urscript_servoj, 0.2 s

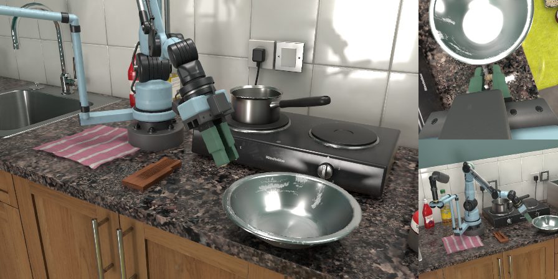R joints 1 3 134 16 63 -33, 391 45 102, 45 24 -86, 47 -88 0, 18. Camera 1002 -226 393, -87 34 -36, 36 93 0
servoj([0.0212, 0.0555, 2.3390, 0.2821, 1.1050, -0.5732])
rq_move(205)

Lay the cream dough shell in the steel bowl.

servoj([-0.0743, 0.2384, 2.3416, 0.2184, 1.0538, -0.4354])
rq_move(207)
